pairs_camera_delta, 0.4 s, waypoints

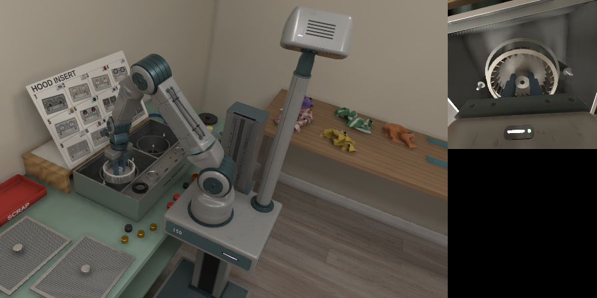R -431 89 1391, -16 82 55, 48 -42 77, 25. Base. Camera 1834, 16 -82 -56

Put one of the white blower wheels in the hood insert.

position x=-2 y=+8 z=+5 grip=-25 | base forward=+0 left=+0 turn_left=+0.0
